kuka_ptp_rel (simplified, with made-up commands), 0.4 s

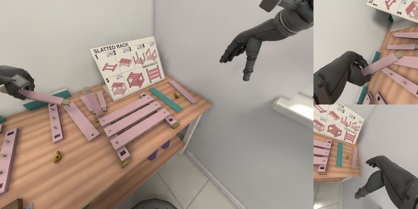R joints 128 68 -78 109 -92 95 -140, 470 -325 1087, 0 0 -100, 100 0 0, 96, tips 15 -12 123, 21 106 124, 4 106 125, -13 107 122, -28 104 102. L joints 96 69 -67 107 55 -79 27, 570 402 975, 16 33 -93, -99 6 -15, 25, tips 15 -28 124, 21 -68 125, 4 -69 125, -13 -69 122, -27 -65 109. Torso joints 179. Base. Camera 171 -12 1261, 69 -14 -71, -17 -99 3

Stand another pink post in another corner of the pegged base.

R: PTP_REL {A1 -0.30, A2 -0.52, A3 -0.25, A4 -0.58, A5 -0.27, A6 -0.24, A7 -0.10}
L: PTP_REL {A1 -0.19, A2 -0.41, A3 -0.18, A4 -0.83, A5 -0.10, A6 0.36, A7 -0.28}
L: GRIP(9.9)
SET_base({forward 3.3, left 1.2, turn_left -0.36})
